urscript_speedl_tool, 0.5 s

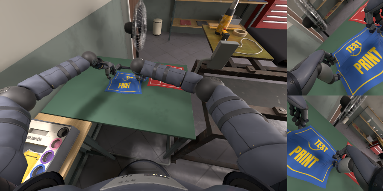R -31 499 520, 0 100 1, 9 -1 100, 0, tips 16 51 120, 25 60 127, 4 71 125, -13 59 122, -28 61 109. L -221 502 565, 0 100 -1, -33 -1 -94, 37, tips 15 -21 125, 21 -72 126, 4 -73 125, -13 -73 122, -28 -76 109. Base. Head 0 52. Camera 557, 0 79 62, 100 0 0

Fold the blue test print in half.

speedl(in_tool([0.002, 0.001, -0.031, 0.00, 0.00, 0.00]), a=5) # right
rq_move(255) # right
set_thumb([0.000, 0.000, 0.000]) # right
set_index([0.000, 0.000, 0.000]) # right
set_middle([0.000, 0.000, 0.000]) # right
set_ring([0.000, 0.000, 0.000]) # right
set_little([0.000, 0.000, 0.000]) # right
speedl(in_tool([-0.004, 0.001, -0.018, 0.00, 0.00, 0.00]), a=5) # left
rq_move(155) # left
set_thumb([0.000, 0.000, 0.000]) # left
set_index([0.000, 0.000, 0.000]) # left
set_middle([0.000, 0.000, 0.000]) # left
set_ring([0.000, 0.000, 0.000]) # left
set_little([0.000, 0.000, 0.000]) # left
set_base([0.000, 0.000, 0.000])
set_head([0.00, 0.00])
